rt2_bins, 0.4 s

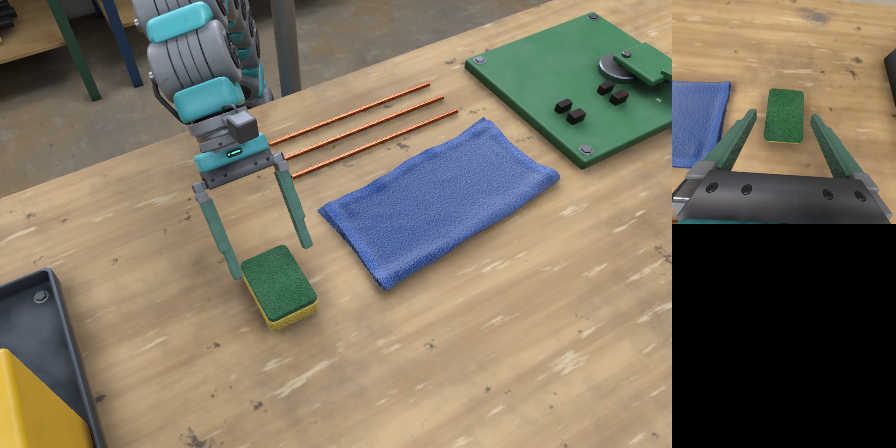R 630 -177 963, 66 0 -75, 0 -100 0, 80. Camera 1016 -287 1514, -55 29 -78, 48 88 -2

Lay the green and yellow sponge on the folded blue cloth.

0 149 127 104 128 131 128 0
